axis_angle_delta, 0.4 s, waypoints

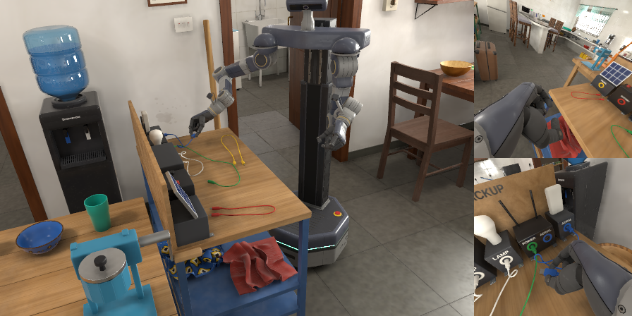R 502 -367 86, 70 17 -70, 17 -98 -8, 3, tips 15 34 124, 16 60 126, 7 45 63, -10 43 56, -22 42 51. L 450 269 152, 58 -58 -57, -71 -70 0, 12, tips 17 -28 107, 18 -67 107, 6 -43 74, -10 -40 66, -22 -40 59. Base. Camera 1712 815 815, -70 -54 -46, -58 81 -6

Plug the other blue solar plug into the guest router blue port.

right position: 0.7 -4.4 0.0; rotation: -0.10 -0.03 -0.99 26.1; gripper: 0.0; thumb: 0.2 1.8 -0.7; index: 0.3 -1.9 -0.7; middle: 0.0 0.0 0.1; ring: -0.1 -0.1 0.1; little: 0.1 -0.1 0.1
left position: 0.0 0.0 -0.1; rotation: 0.18 0.40 0.90 0.9; gripper: 1.3; thumb: 0.0 0.0 0.0; index: 0.0 0.0 0.0; middle: 0.0 0.0 0.0; little: 0.1 0.0 -0.1
base: 0.0 0.0 0.0
